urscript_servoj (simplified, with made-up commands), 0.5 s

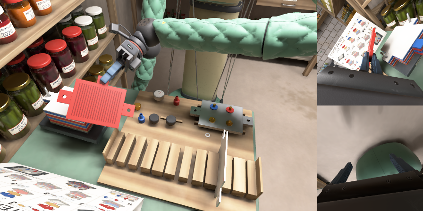R joints 23 -4 126 29 105 48 8, 267 -297 198, -36 34 -87, -87 -46 18, 110. L joints 76 19 -105 113 -5 -77 -141, 740 -163 1037, 90 -29 -31, -41 -40 -82, 8. Torso joints 815. Base. Camera 1115 158 1441, -62 -25 -74, -37 93 -1
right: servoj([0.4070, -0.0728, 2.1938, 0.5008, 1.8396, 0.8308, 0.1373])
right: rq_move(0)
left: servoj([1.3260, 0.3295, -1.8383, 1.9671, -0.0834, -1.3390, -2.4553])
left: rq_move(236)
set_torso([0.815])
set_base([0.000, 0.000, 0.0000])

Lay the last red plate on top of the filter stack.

right: servoj([0.4078, -0.0742, 2.1940, 0.5036, 1.8402, 0.8298, 0.1363])
left: servoj([1.3622, 0.0643, -2.0638, 1.7805, -0.3896, -1.4483, -2.6850])
left: rq_move(254)
